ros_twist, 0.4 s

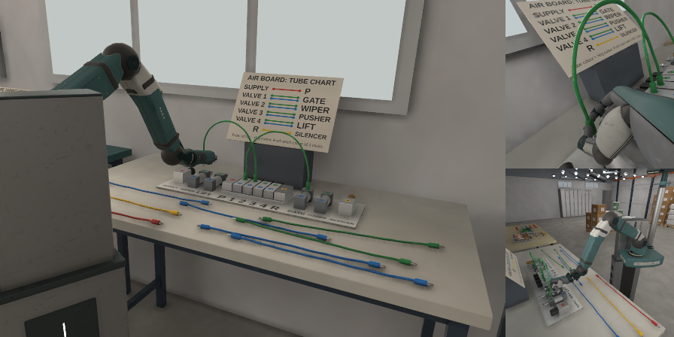R 351 -641 90, 79 -43 -44, -47 -88 1, 1, tips 18 35 105, 18 57 108, 7 45 62. Base. Camera -895 118 502, 74 -60 -29, -62 -78 4

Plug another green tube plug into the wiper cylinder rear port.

twist: {linear: {x: 0.000, y: -0.003, z: -0.008}, angular: {x: 0.00, y: 0.00, z: 0.00}}
gripper: {position: 0.000}
thumb: {thumb_x: 0.000, thumb_y: -0.003, thumb_z: 0.003}
index: {index_x: 0.000, index_y: 0.005, index_z: 0.003}
middle: {middle_x: 0.000, middle_y: 0.000, middle_z: 0.000}
cmd_vel: {linear: {x: 0.000, y: 0.000}, angular: {z: 0.000}}
